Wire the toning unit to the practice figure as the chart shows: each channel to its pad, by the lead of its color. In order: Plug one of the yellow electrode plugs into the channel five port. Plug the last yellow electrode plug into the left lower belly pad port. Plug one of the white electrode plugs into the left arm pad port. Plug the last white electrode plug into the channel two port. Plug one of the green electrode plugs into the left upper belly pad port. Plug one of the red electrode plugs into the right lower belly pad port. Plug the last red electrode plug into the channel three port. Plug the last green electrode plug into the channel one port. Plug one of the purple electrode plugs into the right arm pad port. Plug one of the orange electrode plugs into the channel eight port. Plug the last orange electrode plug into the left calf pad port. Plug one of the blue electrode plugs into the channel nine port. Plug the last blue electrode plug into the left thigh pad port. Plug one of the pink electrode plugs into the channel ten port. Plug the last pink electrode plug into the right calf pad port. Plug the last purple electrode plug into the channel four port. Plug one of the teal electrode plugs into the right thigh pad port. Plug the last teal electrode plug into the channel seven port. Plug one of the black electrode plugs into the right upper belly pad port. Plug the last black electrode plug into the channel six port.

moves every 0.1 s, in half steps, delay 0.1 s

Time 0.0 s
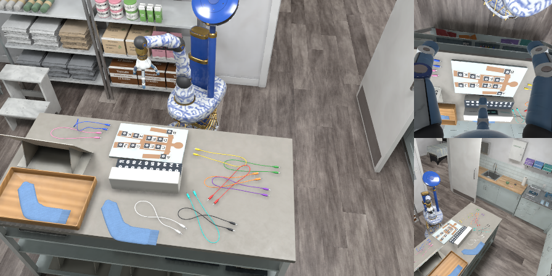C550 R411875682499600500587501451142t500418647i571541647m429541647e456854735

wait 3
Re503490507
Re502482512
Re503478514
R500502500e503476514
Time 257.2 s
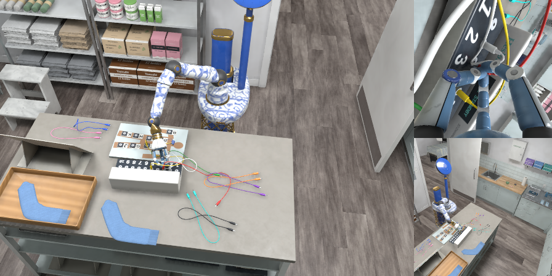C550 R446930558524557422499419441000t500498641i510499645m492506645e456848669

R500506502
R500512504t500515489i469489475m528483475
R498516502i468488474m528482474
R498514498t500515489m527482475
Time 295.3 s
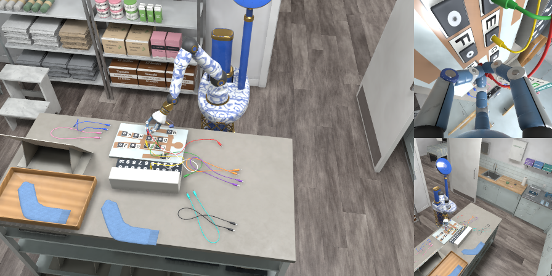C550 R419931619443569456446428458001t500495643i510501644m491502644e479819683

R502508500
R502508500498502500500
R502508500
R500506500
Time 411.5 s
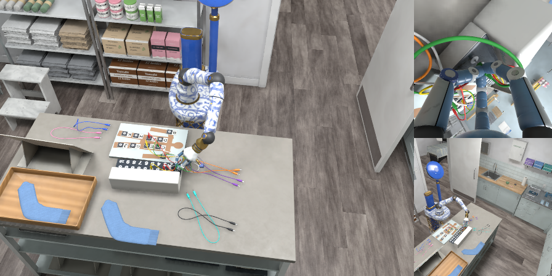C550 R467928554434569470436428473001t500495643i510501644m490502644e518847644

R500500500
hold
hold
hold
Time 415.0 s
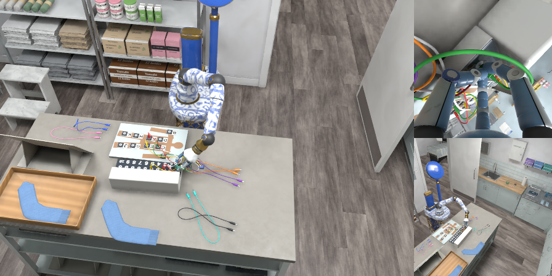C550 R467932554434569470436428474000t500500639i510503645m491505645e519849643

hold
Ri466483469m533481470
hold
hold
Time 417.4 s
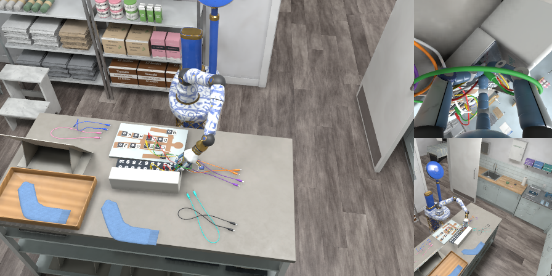C550 R467933554434569470436428474011t500492643i514508647m486509647e519850643

R500494500t500478506i502501500m498501500
R502490500502500498500t500478506
R500486500507500487500t500480506
R496482498516498473500t500483505i501501500
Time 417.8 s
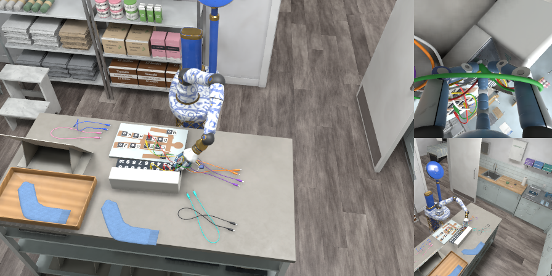C550 R467930554435570471435429473021t500480646i516509647m484509647e516846643

R492480497521496464500
R492478495521496462500t500492502
R494476495519494462500t500506498i497498499m503498499
R492474495519494460500t500519494i489494495m511494495
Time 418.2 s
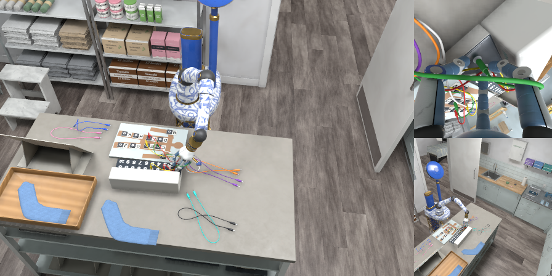C550 R466926554456588481421452463031t500466650i516509647m484510647e498838639

R492478495519494460500t500525490i482490490m518489490
R492484495519494460500t500505499i504503501m496502501
R494488497519494458500i509507503m490506504
R494492497519494458500i510509504m489508505
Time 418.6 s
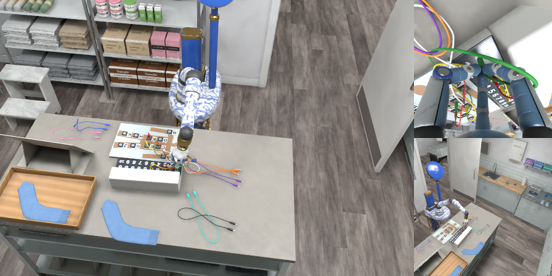C550 R465923554484598493413482454010t500485644i511505644m490505644e481838634

R494498497514496471500t500498501i508505503m495503502
R498500498i505503502m499500500
Ri502501501
R500500500500500498500
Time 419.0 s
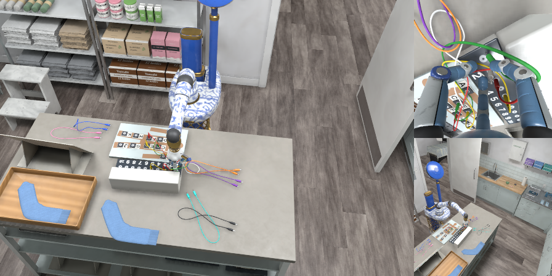C550 R465923554500600500413500451024t500481647i519511647m483510647e475842632

hold
R500500500i500499500
R512498495
R527498488i499499500
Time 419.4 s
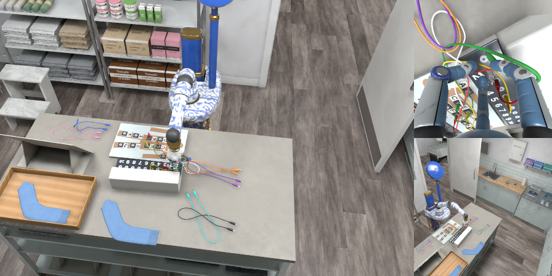C550 R465923554501600500413501451024t500481647i518511647m483509646e475842631

R539498481
R546498476
R550500476
R550502476i504501501
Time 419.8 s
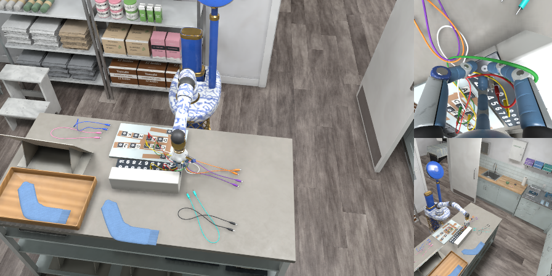C550 R474922549501600500413501451022t500481647i515509647m483509646e479847628

R550502476
R550508478
R541522483i501500499
R527536488i499500499
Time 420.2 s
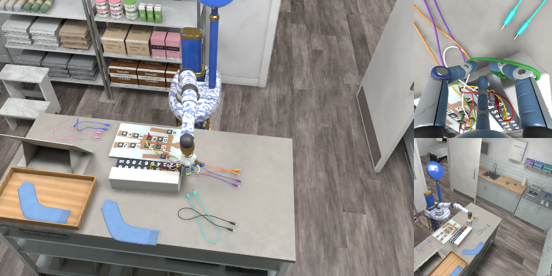C550 R485923544500600500413500451023t500481646i518510647m483509646e483856624

R515542491
R506540496
R502526500
R500508502
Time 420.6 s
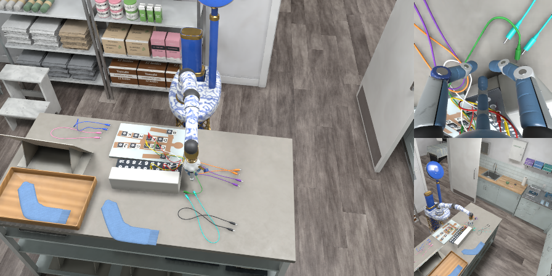C550 R488932542500600500413501451023t500481646i517510646m483509646e484860623

hold
hold
R500500498
hold
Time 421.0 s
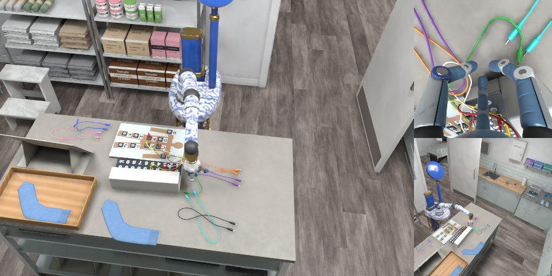C550 R488933543501600500413501451023t500481646i517510646m483509646e484860623

R500498500t500498500i501501500m499501500
R510474497498502504500
R527444490495504512500
R548466480492506519500
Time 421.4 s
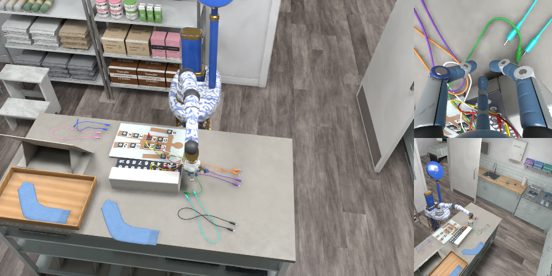C550 R490929542498600499412498452025t500479647i518510646m482510646e486860623

R566518468488508523500
R554558471490508521500
R527572486491506515500
R503564494
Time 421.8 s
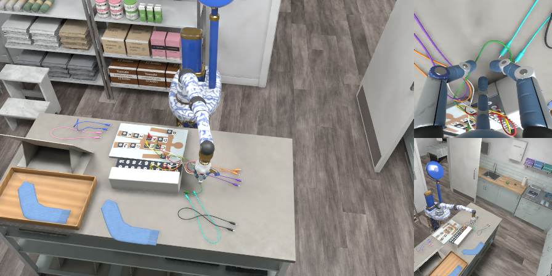C550 R500934536483598492411481458026t500479647i518511646m482510646e494875621

R498548496496500502500
R496532496
hold
hold
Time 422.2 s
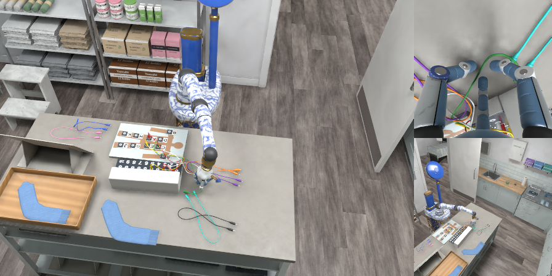C550 R500942535481598490411478459026t500479647i518511646m482510646e496876621

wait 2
R500500500
hold
R500502500
R500506500
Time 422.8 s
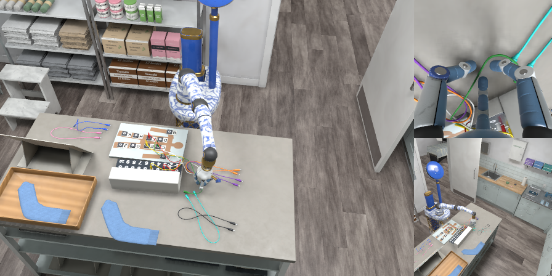C550 R500943535481598490411478459026t500479647i518511646m482510646e496876621

R498508500
R498508500
R498508500
R498510500
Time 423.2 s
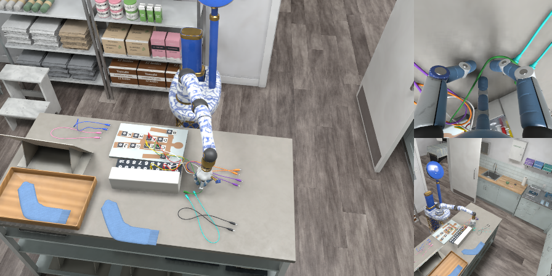C550 R500944535481598490411478459025t500479646i518511646m482510646e496876621

R500500500
hold
Rt500498501
hold
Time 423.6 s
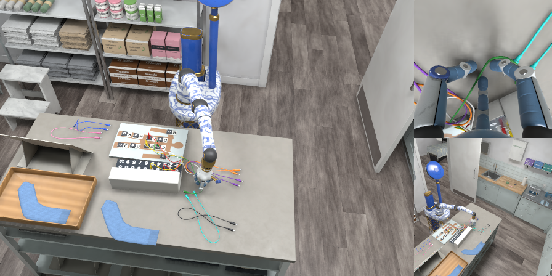C550 R500944535481598490411478459025t500480646i518511646m482510646e496876621

hold
Rt500498501
Rt500501501i498499500m502499500
R498502500t500504500i496498500m504498500
R498504500t500505500i496498500m504498500
Rt500505500i496497500m504498500
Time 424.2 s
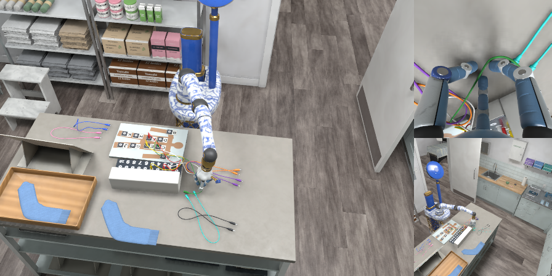C550 R500944535481598490411478459018t500484646i515509647m485509647e496876621

Rt500504501i496497500m504497500
Rt500504501i496497500m504497500
Rt500504500i496498500m504497500
Rt500505500i495498500m505498500
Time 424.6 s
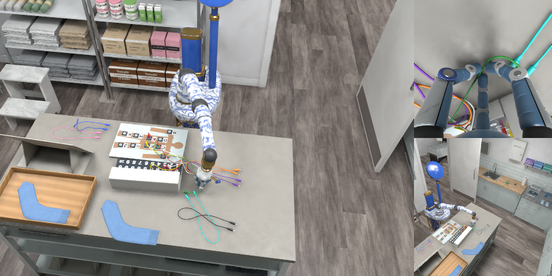C550 R500945535481598490411478459008t500489647i511506647m489506647e496876621

Rt500505500i495497500m505497500
Rt500505500i494496499m506497499
Rt500506500i493496499m507496499
Rt500507499i492495498m503498498
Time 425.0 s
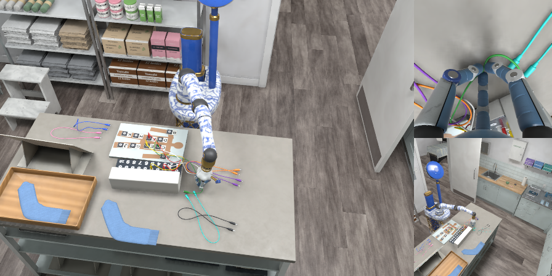C550 R500944535481598490411478459004t500492648i510506649m491505649e496876621

Rt500508496i489493494m511494494
Rt500519489i476486483m524486484
Rt500527482i466480471m533480473
R500494500t500529480i464479468m535479470
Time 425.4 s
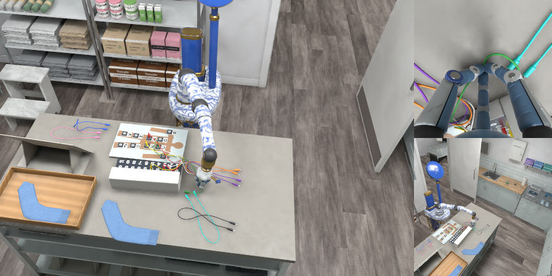C550 R500944535481598490411478459000t500494648i508505649m494505648e496876621

R502486500i465480469
R506472501m529481473
R506468501
R502478502m528480473
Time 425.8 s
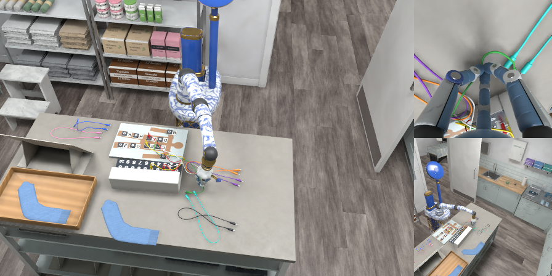C550 R501940535481598490411478459000t500495648i508503648m498505646e496875621

hold
hold
hold
R500484500
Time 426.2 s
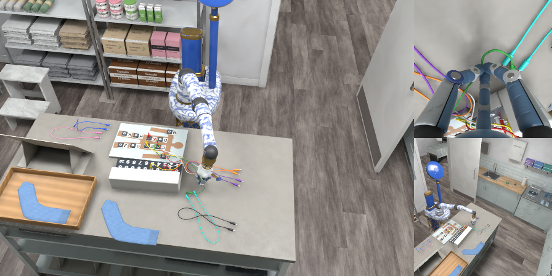C550 R501939535481598490411478459000t500495648i508503648m498505646e496874621

R502468500
R506456501
R510452503e487542487
R515456509502500500500e489542489
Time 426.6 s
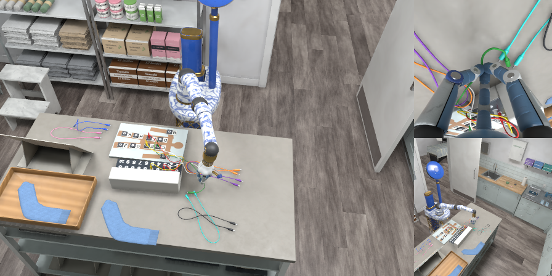C550 R503930536481598490412478459000t500495648i508503648m498505646e494877620

R507476507
hold
hold
hold
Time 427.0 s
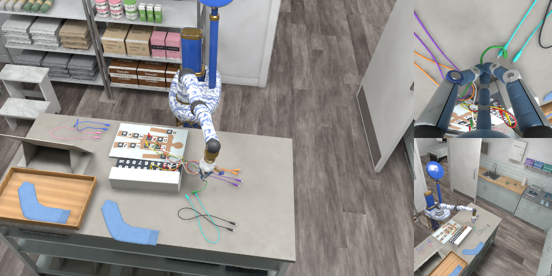C550 R504927537481598490411479459000t500495648i508503649m498505646e494879620

hold
hold
hold
R506498501498488500500e517430517
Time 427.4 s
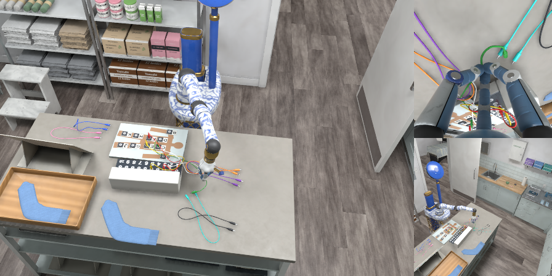C550 R504927537481598491411479459000t500495648i508503649m498505646e494879620

R510496505498474500500
R511492511498468500500
R511496507496468500500
R510498505496468500500
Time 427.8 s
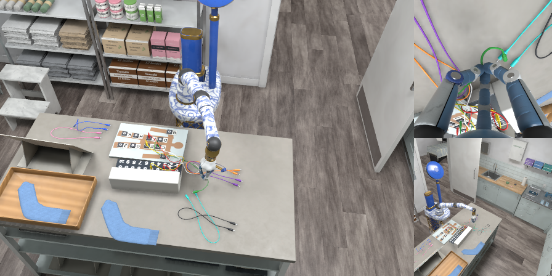C550 R506926538483597485422477441000t500495648i508504649m498505646e498861626

R511496507496466502500
R506496505498466502500
R508496505498466502500
R508496505496468502500
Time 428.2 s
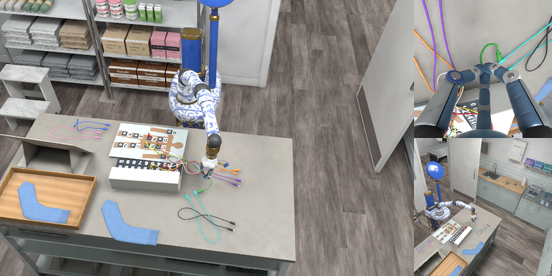C550 R508926539486597479441475423000t500495648i508504649m498505646e498853630

R509496507494468502500
R511498507496468504500
R513498509496468504500
R511514513496478502500
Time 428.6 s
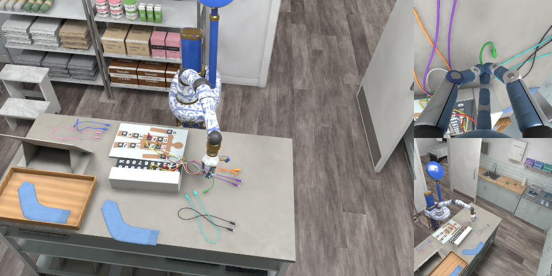C550 R510925540489596473463471412000t500495648i508504649m498505646e498846633

R508536523
R509542531
R509540537
R510532543
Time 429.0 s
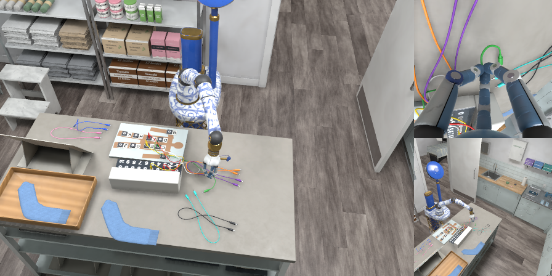C550 R513934547490595472466470411000t500495648i508504649m498505646e500843636

R510526547
R508520547
R508514542
R506508524
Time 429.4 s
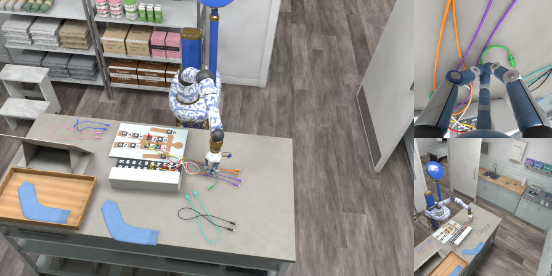C550 R515939556490595471466470411000t500495648i508504649m498505646e502838641

R503502508
R500500502502500502500
hold
hold
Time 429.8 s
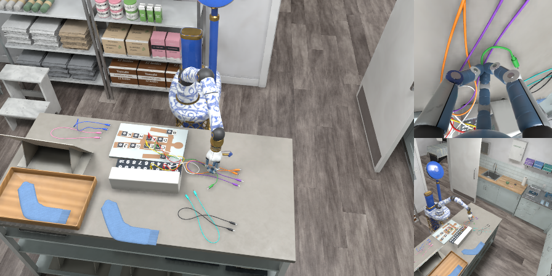C550 R515939558489595472466470411000t500495648i508504649m498505646e503838642

R498504500
R498506500t500520486i472485477m521484480
R500504500t500502494i491496490m503494493
Rt500486498i508506497m486504499
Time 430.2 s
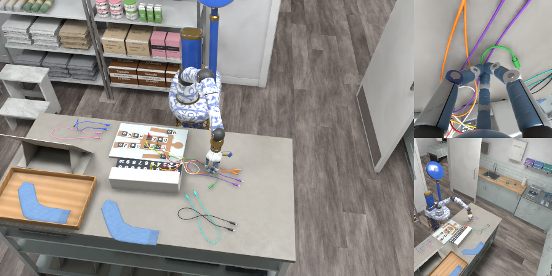C550 R515940558489595472466470411000t500493647i508504648m497505645e503838641

R500500500t500483500i512508499m482507501
Rt500483501i514509501m481508503
Rt500493501i508505501m491505502
Rt500499501i503501501m498501501
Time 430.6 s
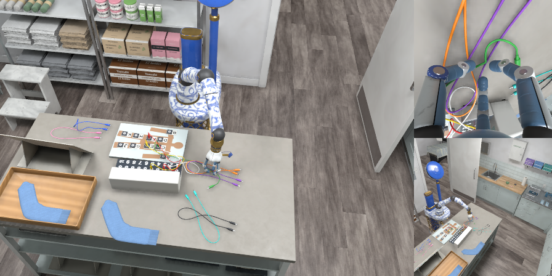C550 R515940558489595472466470411032t500475646i520512646m479512646e503839641

Rt500502500
R500498500i499500500
R500492500
R500484500
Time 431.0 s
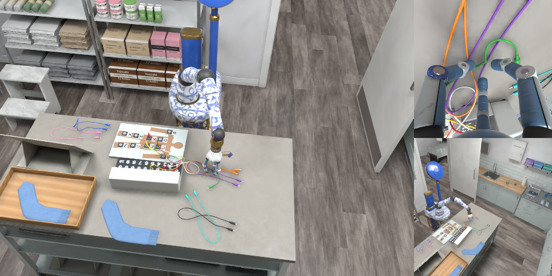C550 R515939557489595472466470411030t500477646i520512647m480511647e503838642

R500474500
R500468500
R500478500
hold
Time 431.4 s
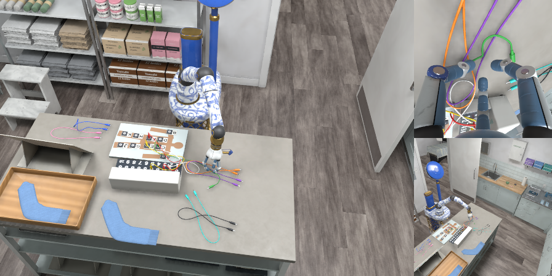C550 R515934558489595472466470411030t500477646i520512646m480511647e502836643

hold
hold
R503498490501472514500t500502500i498498500m503499500
R506498481502446526500t500503499i496497498m505497498
R508500481505438532500t500511495i486492493m515491492
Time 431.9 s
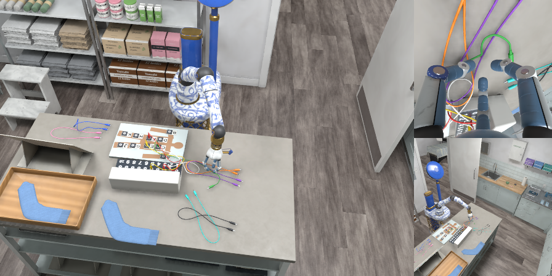C550 R516934556486595471482469407027t500478646i519511646m481511647e502838642

R506498481505436534500t500502500i497498499m503498499
R509498483507438534500t500508497i490494495m510494495
R509498483507438534500t500496503i506504504m493504504
R507498485509440535500
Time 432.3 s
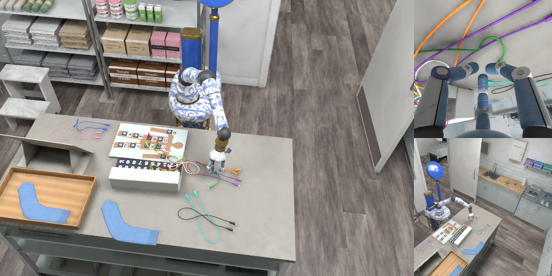C550 R517933552477592467535476409007t500486644i509505642m491505642e505842640

R507498487511440535500
R507500487513440537500
R505498486515442537500t500499500
R505498486517444537500i501500500
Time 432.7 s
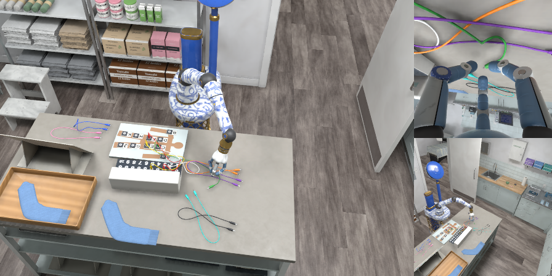C550 R518933548468587463576500435022t500481647i517510646m483510646e507846638

R505500486517444539500
R507500487519444541500
R507498485521444540500
R505498486521446540500
